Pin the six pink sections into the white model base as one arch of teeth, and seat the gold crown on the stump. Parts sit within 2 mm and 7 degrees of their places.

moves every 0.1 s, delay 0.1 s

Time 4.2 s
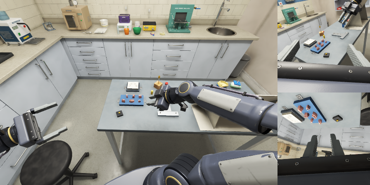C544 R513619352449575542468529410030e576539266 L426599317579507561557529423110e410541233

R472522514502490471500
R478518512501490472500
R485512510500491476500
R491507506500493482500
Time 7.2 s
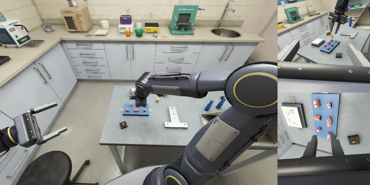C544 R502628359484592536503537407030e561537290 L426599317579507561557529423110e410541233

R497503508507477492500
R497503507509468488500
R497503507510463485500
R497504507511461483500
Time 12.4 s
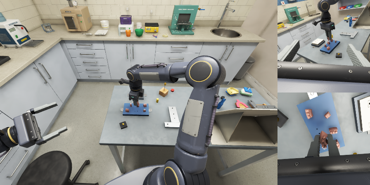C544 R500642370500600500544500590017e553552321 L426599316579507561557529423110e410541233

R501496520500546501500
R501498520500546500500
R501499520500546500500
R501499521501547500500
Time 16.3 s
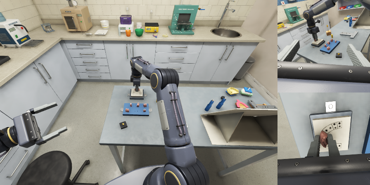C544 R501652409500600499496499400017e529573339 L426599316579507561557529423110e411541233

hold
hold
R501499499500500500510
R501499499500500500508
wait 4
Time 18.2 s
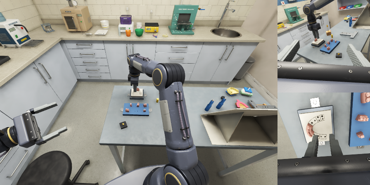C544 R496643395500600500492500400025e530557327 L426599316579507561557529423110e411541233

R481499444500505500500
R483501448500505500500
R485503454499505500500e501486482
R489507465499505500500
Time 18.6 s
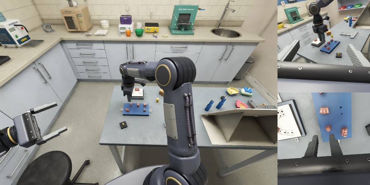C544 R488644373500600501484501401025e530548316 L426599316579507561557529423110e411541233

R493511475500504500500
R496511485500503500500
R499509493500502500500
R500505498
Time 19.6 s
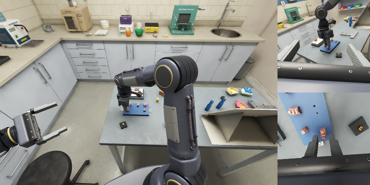C544 R485649363500600500478500402025e529547315 L426599316579507561557529423110e411541233

R501513500
R501513499
R501511499
R501507499
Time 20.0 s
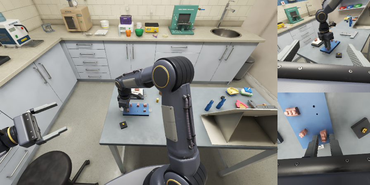C544 R485654363500600500478500402025e527549317 L426599316579507561557529423110e411541233

hold
R501501499
R501500499500500500475
hold
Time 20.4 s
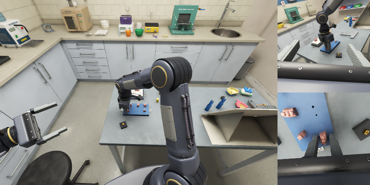C544 R485656363500600500478500402025e527549317 L426599316579507561557529423110e411541233

hold
hold
hold
hold
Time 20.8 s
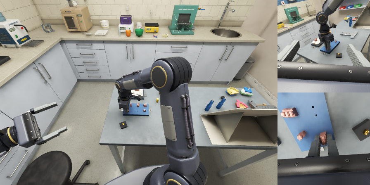C544 R485656363500600500478500402015e527549317 L426599316579507561557529423110e411541233

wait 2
R501494500
R501488500
R501480499
R502475500500498500500
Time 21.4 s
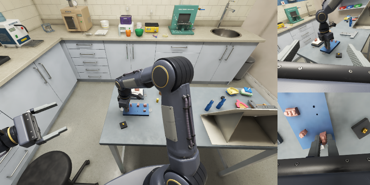C544 R485651363500600500478500402015e528548315 L426599316579507561557529423110e411541233

R504474507500491500500
R508477514500482500500
R512484520500469500500
R514491523500460500500
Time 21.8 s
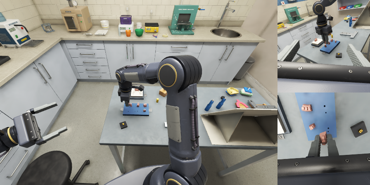C544 R487642369500600500504500400015e533547315 L426599316579507561557529423110e411541233

R515495526500455500500
R515497526500454500500
R515498526500453500500
R515499526500453500500e513515519
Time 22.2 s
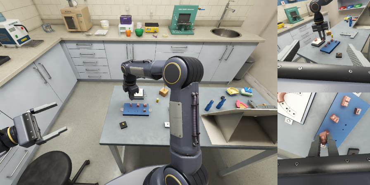C544 R494641380500600500566500425015e537552322 L426599316579507561557529423110e410541233

R514500525500454500500
R515500526500454500500
R514499526501453500500
R515499526501453500500
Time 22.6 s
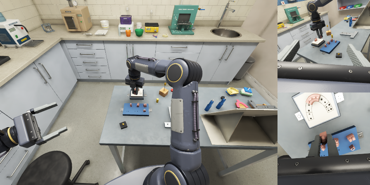C544 R499641392500600500599500483015e542559330 L426599316579507561557529423110e410541233

R515500525500456500500
R514502524500459500500
R512506521500469500500
R510509516500481500500
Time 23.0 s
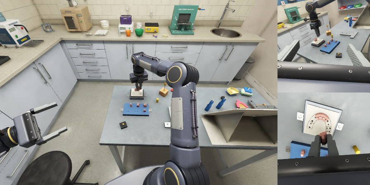C544 R505642402500600499592500539015e544566336 L426599316579507561557529423110e410541233

R506510510501491500500
R502509503
hold
hold
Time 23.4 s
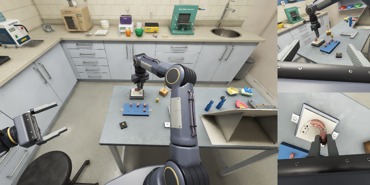C544 R507646405500600500588500547015e544569338 L426599316579507561557529423110e410541233

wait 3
R500499499
hold
hold
R500500499
R500503500500499501500
R500504500
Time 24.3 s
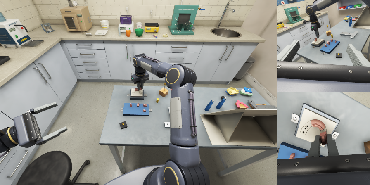C544 R506646405500600500588500547015e544569338 L426599316579507561557529423110e410541233

R500505500
R499504500
R500504500
R500504499
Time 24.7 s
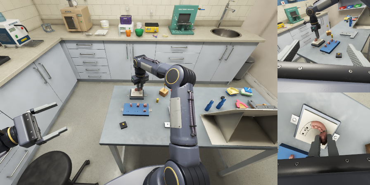C544 R506648405499600500588501547015e544570339 L426599316579507561557529423110e410541233

R500505499
R500505499
R500505499
R500505499500500500500
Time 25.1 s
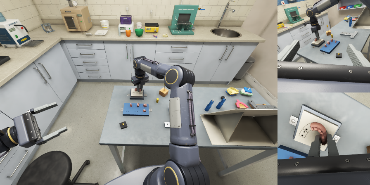C544 R506651405499600500588501547015e544571339 L426599316579507561557529423110e410541233

R500505499
R500504499
R500501499
R500498499
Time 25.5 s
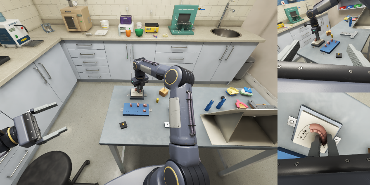C544 R506653405500600500588500547015e543572339 L426599316579507561557529423110e410541233

hold
hold
hold
R500499499500500500511
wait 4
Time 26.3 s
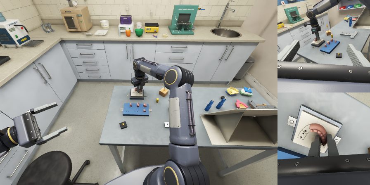C544 R506652405500600500588500547025e543572339 L426599316579507561557529423110e410541233

hold
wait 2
R501495499
R501489499
R501482498
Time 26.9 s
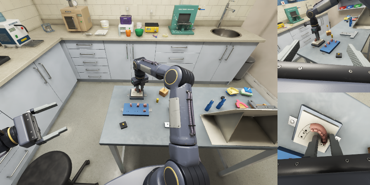C544 R506650405500600500588500547026e543571339 L426599316579507561557529423110e410541233

R501478495
R503482485500501500500
R505489474500503500500e514481485
R508495462500504500500e519476479
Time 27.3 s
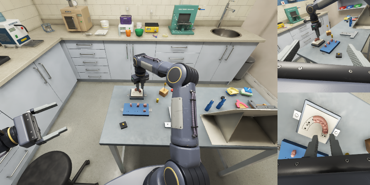C544 R507644399500600500589500545026e547564334 L426599316579507561557529423110e410541233

R509498452500505500500e520472473
R510499445500505500500
R510499443500505500500
R510501448499505500500
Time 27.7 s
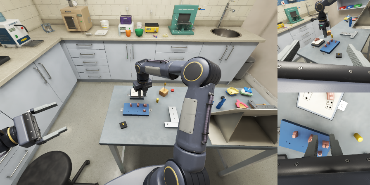C544 R511643377500600501592500539026e555552321 L426599316579507561557529423110e410541233

R509504456499505500500
R507508466499505500500
R504511475500505500500
R502510486500504500500
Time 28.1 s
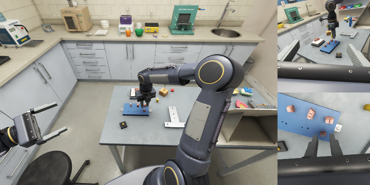C544 R513646363500600500595500532026e558546312 L426599317579507561557529423110e410541233

R501508494
R501504498
hold
hold
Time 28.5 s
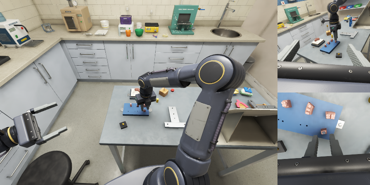C544 R514649361500600500595500530026e558546313 L426599317579507561557529423110e410541233

hold
R501504500
R501509500
R501513499
R500514499
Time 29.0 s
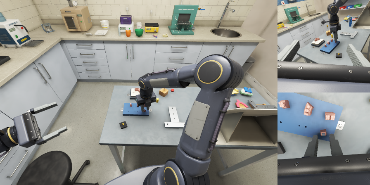C544 R514652361500600500595500530026e557547314 L426599317579507561557529423110e410541233

R500511499
R500507499
R501503499
R501501499
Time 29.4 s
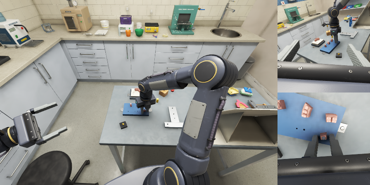C544 R514656361500600500595500530026e557549316 L426599316579507561557529423110e410541233

hold
R500499499500500500474
hold
hold
hold
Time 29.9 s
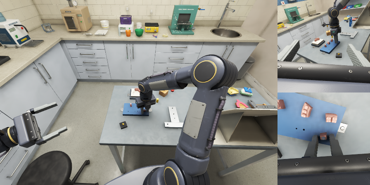C544 R514656361500600500595500530015e556549316 L426599316579507561557529423110e410541233

hold
hold
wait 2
R501494499
R501487499
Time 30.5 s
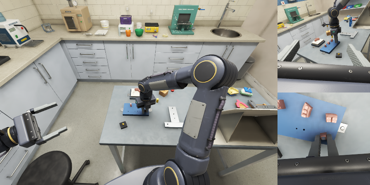C544 R514655361500600500595500530014e557548316 L426599316579507561557529423110e410541233

R500477501
R499469505
R497470517500501500500
R495477532500503500500
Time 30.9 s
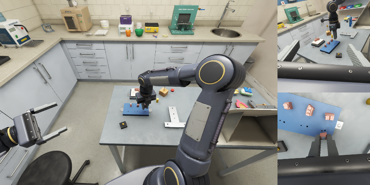C544 R513644365500600500596500530014e557546313 L426599317579507561557529423110e410541233

R492488548500505500500
R491494558500505500500
R491499557500505500500
R492501551501505500500e482529533
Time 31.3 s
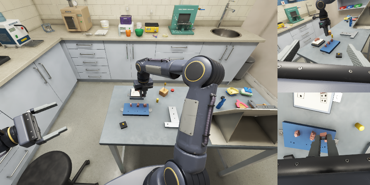C544 R510640387500600499597500523014e550555326 L426599316579507561557529423110e410541233

R494505538501504500500e486526526
R496509527501503500500
R498510514
R500509504
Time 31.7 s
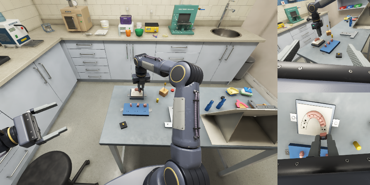C544 R507644399500600500598500518014e546564334 L426599316579507561557529423110e411541233

R501506500
hold
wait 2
R500500499
R500502499
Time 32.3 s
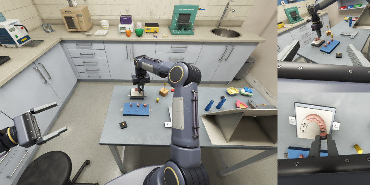C544 R508646400500600500598500518014e545565335 L426599316579507561557529423110e410541233

R500505499
R501505500
R501504500
R500504500
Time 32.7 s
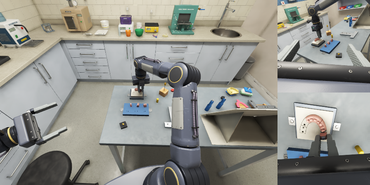C544 R507648400500600500598500518014e545565335 L426599316579507561557529423110e410541233

R500504500
R501505500
R501505500
R500505499
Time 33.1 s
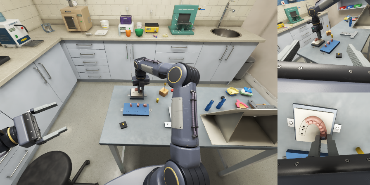C544 R507650400500600500598500518014e545566336 L426599316579507561557529423110e410541233

R500505499
R501505499
R501503499
hold
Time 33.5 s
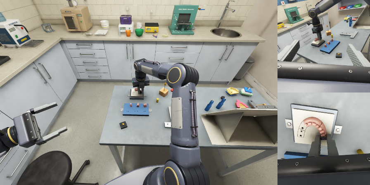C544 R507652400500600500598500518014e545567336 L426599316579507561557529423110e410541233

R500499499
hold
hold
R500499499500500500512
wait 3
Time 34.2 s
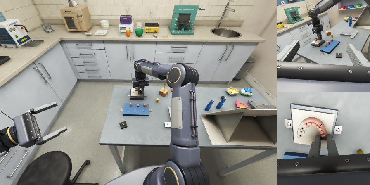C544 R507652400500600500598500518024e545567336 L426599316579507561557529423110e410541233

hold
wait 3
R501494499
R501488499
R500481498500499500500
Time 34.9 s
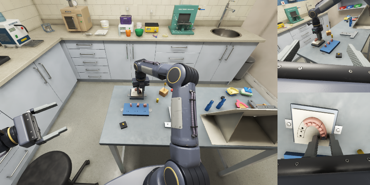C544 R507651400500600500598500518026e545566336 L426599316579507561557529423110e410541233

R498479495500496500500
R493484487500488500500
R489490479500477500500
R487495476500466500500
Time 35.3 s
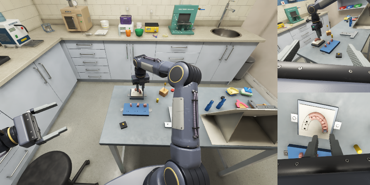C544 R505644397500600500595500531026e546562332 L426599316579507561557529423110e410541233

R486497475500457500500
R486499474500453500500
R487500475500454500500e509498497
R487501475500454500500
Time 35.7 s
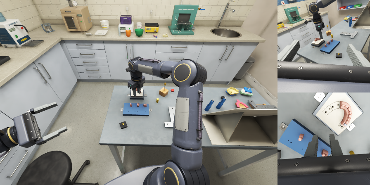C544 R499643386500600500559500581026e549559330 L426599316579507561557529423110e410541233

R487503476500454500500
R488507477500455500500
R489511480500458500500
R494511487500467500500
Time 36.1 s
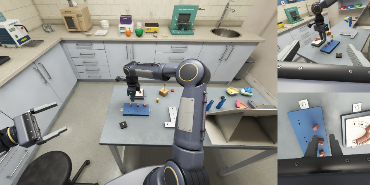C544 R494645377500600500495500600026e551560330 L426599316579507561557529423110e410541233

R498509495500480500500
R500505498500490500500
hold
hold
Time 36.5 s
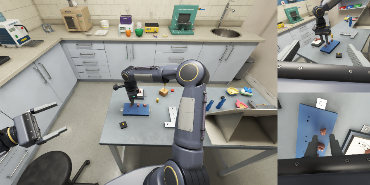C544 R492649374500600500469500595026e551561331 L426599316579507561557529423110e410541233

hold
R501504500
R501508500
R501513499
R500514499
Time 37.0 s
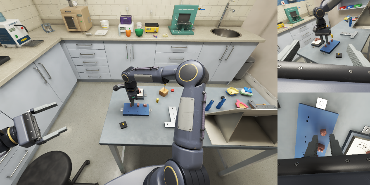C544 R492651375500600500469500595026e551562332 L426599316579507561557529423110e410541233

R500512499
R500507499
hold
hold
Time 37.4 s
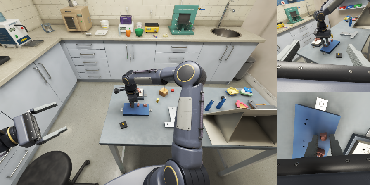C544 R492656374500600500470500595026e550563333 L426599316579507561557529423110e410541233

R501499500500500500474
hold
hold
hold
